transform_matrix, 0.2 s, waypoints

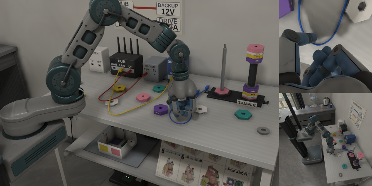R 431 -448 834, 0 -10 -99, -25 -96 10, 2, tips 0 -39 157, -21 0 86, 0 -18 115, 6 0 144. Base. Camera -444 -808 1442, 75 48 -47, 50 -86 -7
matrix: 0.969 -0.248 -0.005 0.431 -0.247 -0.963 -0.104 -0.448 0.021 0.102 -0.995 0.834; gripper: 0.002; thumb: 0.000 -0.039 0.157; index: -0.021 0.000 0.086; middle: 0.000 -0.018 0.115; ring: 0.006 0.000 0.144
base: 0.000 0.000 0.000

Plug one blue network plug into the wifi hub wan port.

matrix: 0.969 -0.248 -0.004 0.430 -0.247 -0.963 -0.105 -0.452 0.022 0.103 -0.994 0.824; gripper: 0.000; thumb: 0.000 -0.038 0.157; index: -0.022 0.000 0.095; middle: 0.000 -0.024 0.099; ring: 0.006 0.000 0.145
